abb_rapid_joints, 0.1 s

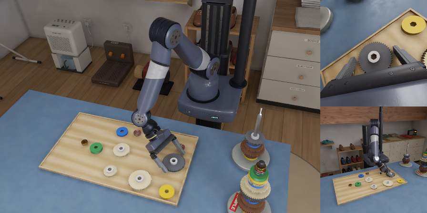R joints 23 47 99 59 55 42, 493 -12 24, 24 66 -71, 94 -34 1, 103. Torso joints 468. Base. Camera 1192 248 1017, -67 -29 -68, -34 94 -6
MoveAbsJ [22.8,47.1,98.7,58.8,55.2,42.3], vmax, fine, tool0;
g_MoveTo 102.7;
Set_torso [467.6];
Set_base [0.0,0.0,0.0];

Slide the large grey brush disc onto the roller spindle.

MoveAbsJ [22.9,47.4,98.7,59.0,55.0,42.0], vmax, fine, tool0;
